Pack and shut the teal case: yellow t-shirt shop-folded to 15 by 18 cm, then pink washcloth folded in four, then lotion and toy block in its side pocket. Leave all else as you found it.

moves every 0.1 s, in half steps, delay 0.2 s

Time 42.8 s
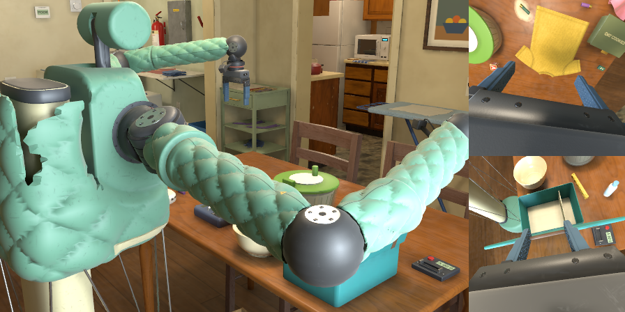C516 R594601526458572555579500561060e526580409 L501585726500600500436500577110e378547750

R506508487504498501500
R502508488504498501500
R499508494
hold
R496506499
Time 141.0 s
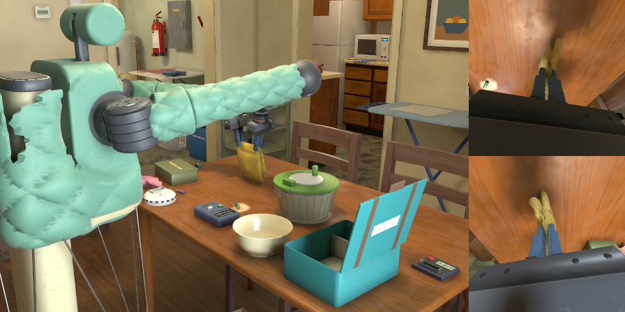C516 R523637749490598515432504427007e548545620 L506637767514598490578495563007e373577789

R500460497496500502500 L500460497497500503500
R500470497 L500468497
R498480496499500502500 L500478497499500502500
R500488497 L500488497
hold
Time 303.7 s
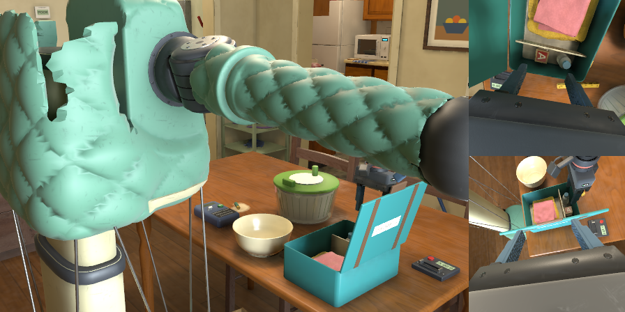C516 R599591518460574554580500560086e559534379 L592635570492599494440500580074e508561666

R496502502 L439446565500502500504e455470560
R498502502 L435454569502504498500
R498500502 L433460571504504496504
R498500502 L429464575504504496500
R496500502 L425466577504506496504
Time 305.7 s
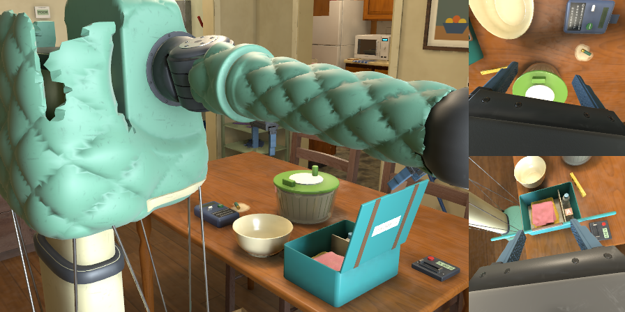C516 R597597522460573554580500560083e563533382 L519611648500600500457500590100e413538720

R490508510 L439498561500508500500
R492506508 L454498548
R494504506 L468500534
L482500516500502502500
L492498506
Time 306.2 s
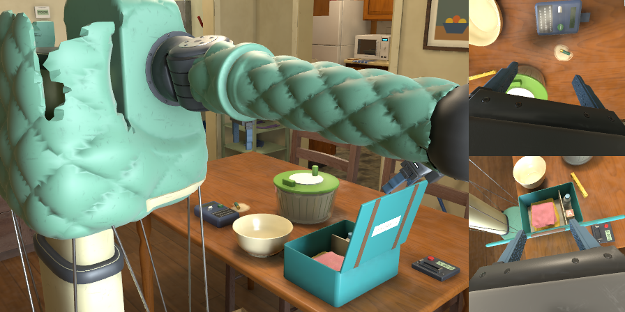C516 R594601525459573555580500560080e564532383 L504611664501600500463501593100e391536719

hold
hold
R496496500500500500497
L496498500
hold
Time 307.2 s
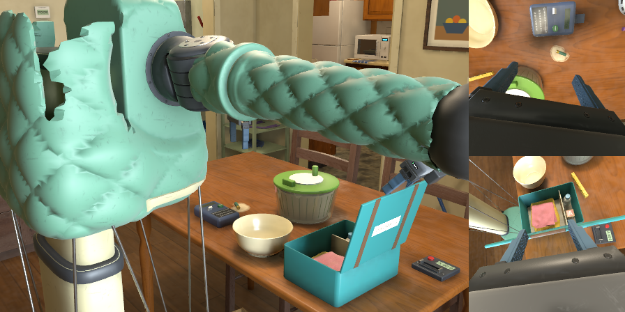C516 R594601525459573555580500560071e565532383 L502611665500600500464500593100e390536719

hold
R496498500500500498497
hold
R498496500500500500497
hold
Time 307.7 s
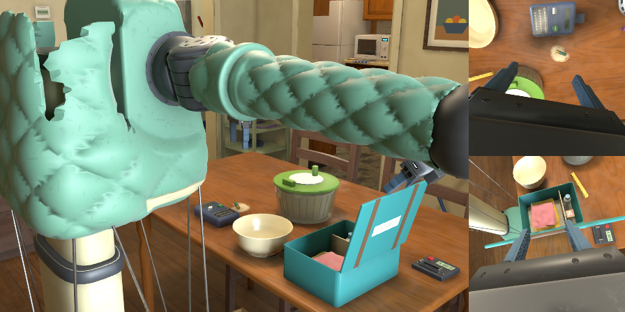C516 R594601525460573555580500560065e564532383 L502611665500600500464500593100e390536719

R496496500500500500497
hold
R496498500500500500497
hold
hold
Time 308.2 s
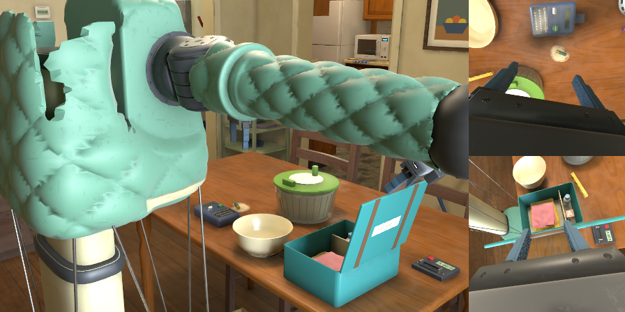C516 R595601525459573555580500560060e565532383 L502611665500600500464500593100e390536719

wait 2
R490494508496500498500
R484492516494500494500
R476492528490500492500
R472492534488500490500
R468492538486500490500
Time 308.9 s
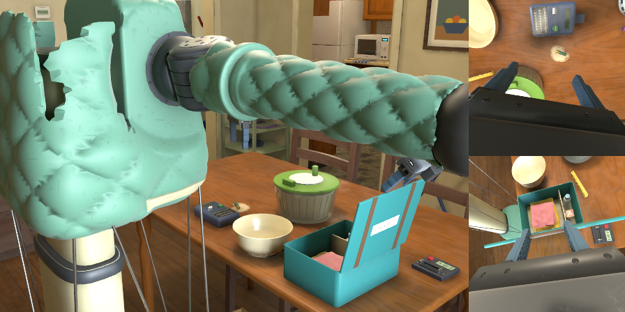C516 R592600528462577551580500560060e567531385 L502611665500600500464500593100e390536719

R468494538486500490500
R468496540486500490500
R468498538486500490500
R470500538486500490500e553474555
R470502538486500490500e553470561
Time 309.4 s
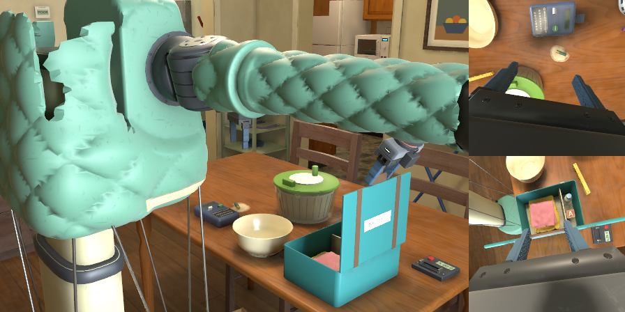C516 R585600538470586540580500560060e577527394 L502611665500600500464500593100e390536719

R470504538488500490500
R470506538488500490500
R470510538486500490500
R470510538486500490500
R472512536486500490500
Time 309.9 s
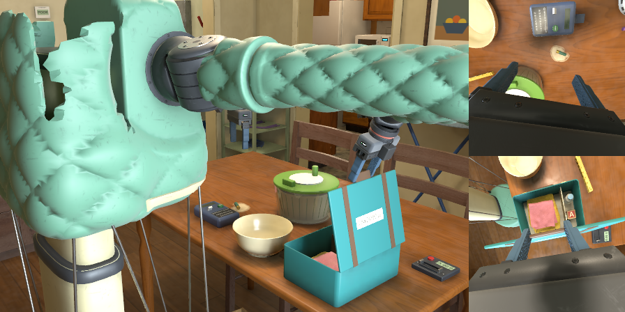C516 R578602547477593530580500560060e587522406 L502611665500600500464500593100e390536719

R472514536486500490500e555468595
R472518536486500490500e553474599
R472520534488498490500e547480597
R472522532488498490500
R474522532486500490500
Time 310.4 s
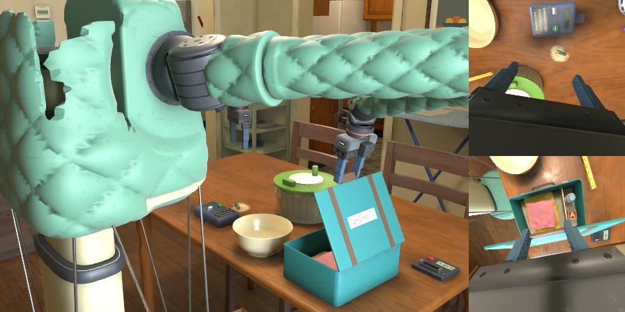C516 R571607556487598517580500560060e601515426 L502611665500600500464500593100e390536719

R476524530486500490500
R476526530486498490500
R478528528486498490500
R478532528486498490500e527496610
R480532524488498490500e519500606
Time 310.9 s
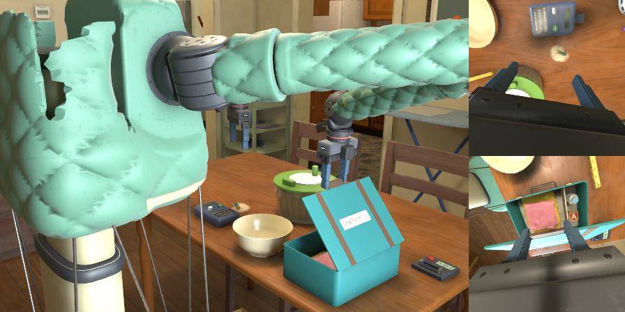C516 R564615565498600503580500560060e612512457 L502611665500600500464500593100e390536719

R480534524488498490500e517502604
R480536522486500490500
R482536520488500488500
R484538518486498488500
R484540516488498490500
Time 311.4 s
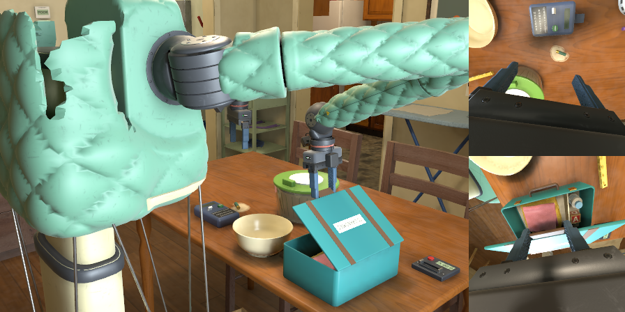C516 R560625572508599489580500560060e616513483 L502611665500600500464500593100e390536719

R486542516488498490500
R486542512488500490500
R488542510488500488500e493526586
R490544510486500488500
R492544508486500490500e491550566
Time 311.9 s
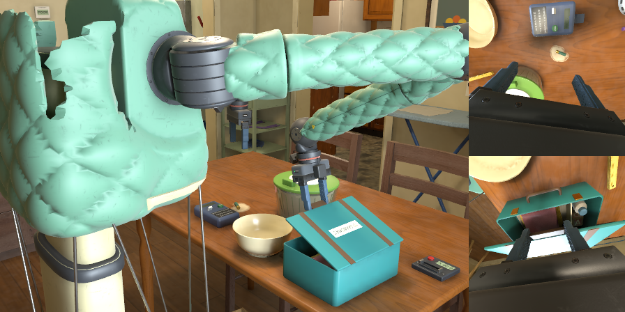C516 R557636576516596478580500560060e616518501 L502611665500600500464500593100e390536719

R494544506488498490500e494570542 Le512502500
R494542502490498492500e492562538
R496536500490500492500
R498530498492500492500
R498526498494500494500
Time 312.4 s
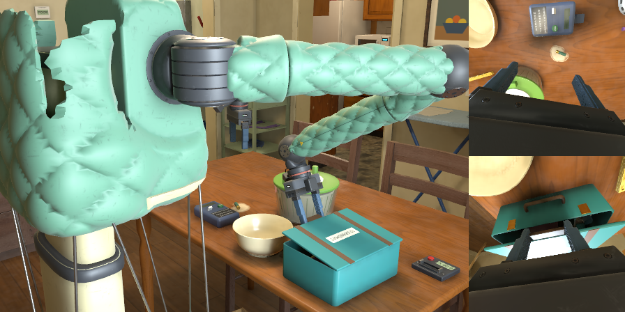C516 R555648578526590465580500560060e613531520 L502611665500600500464500593100e390536719

R498522498496500496500
R500514498496500496500
R500508496
R500504496
R500502496500500500500
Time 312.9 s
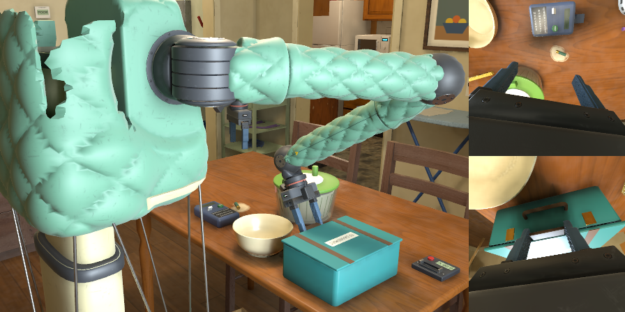C516 R555654578530587460580500560060e612535526 L502611665500600500464500593100e390536719

hold
hold
R500500496500500500525
R500498496
hold
hold
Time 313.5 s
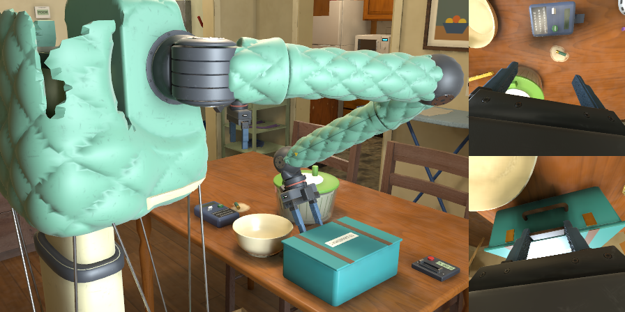C516 R555654578530587460580500560079e612535526 L502611665500600500464500593100e390536719

R498498498
hold
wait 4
R502498494
hold
hold
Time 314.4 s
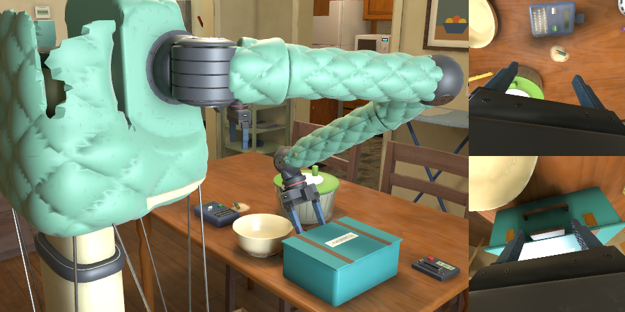C516 R555654578530587460580500560085e612535526 L502611665500600500464500593100e390536719

hold
R496492504
R492482510500500500504
R488468516
R484456518500500500503
R482446518502500502500
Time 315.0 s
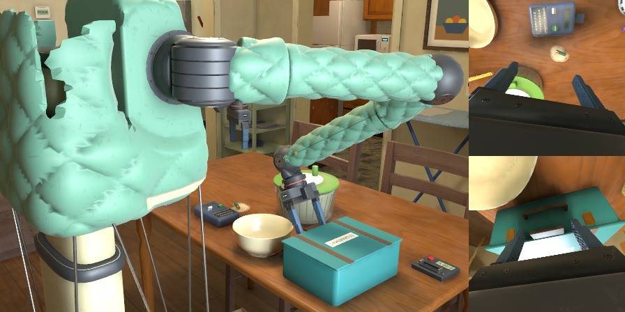C516 R554653579530587460580500560089e612535526 L502611665500600500464500593100e390536719

R480436516506500504505
R478428512512500508500e508460480
R476418510518500512503e510454464 Le508504502
R476412506518500512500
R478410504516500512500
